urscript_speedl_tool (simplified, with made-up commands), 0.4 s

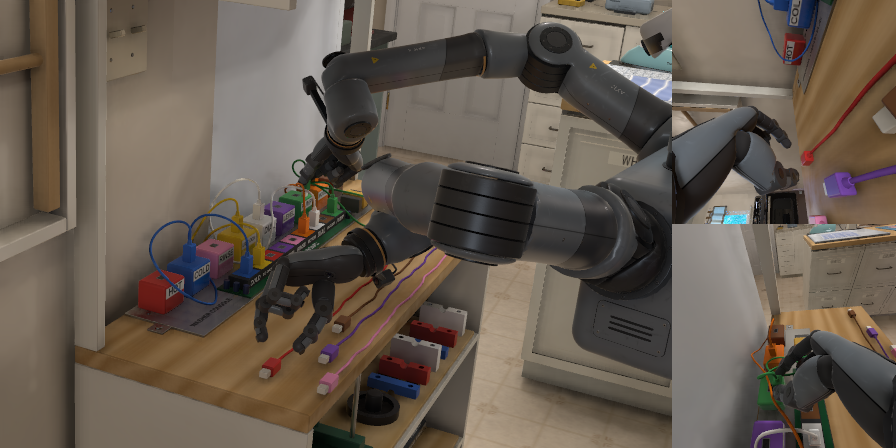R -1 522 1648, -58 77 27, 62 19 76, 2, tips 16 34 123, 25 60 124, 6 45 63, -14 43 57. L -20 560 1120, -26 65 -71, 96 23 -14, 18, tips 17 -22 124, 26 -70 125, 6 -44 75, -13 -41 67. Base. Camera 607, 3 34 94, 100 -8 0

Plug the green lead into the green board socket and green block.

right: speedl(in_tool([0.025, -0.005, 0.027, 0.00, 0.00, 0.00]), a=5)
right: rq_move(255)
right: set_thumb([0.000, 0.000, 0.000])
right: set_index([0.000, 0.000, 0.000])
right: set_middle([0.000, 0.000, 0.000])
right: set_ring([0.000, 0.000, 0.000])
left: speedl(in_tool([0.000, 0.000, 0.000, 0.00, 0.00, 0.00]), a=5)
left: rq_move(207)
left: set_thumb([0.000, 0.000, 0.000])
left: set_index([0.000, 0.000, 0.000])
left: set_middle([0.000, 0.000, 0.000])
left: set_ring([0.000, 0.000, 0.000])
set_base([0.000, 0.000, 0.000])
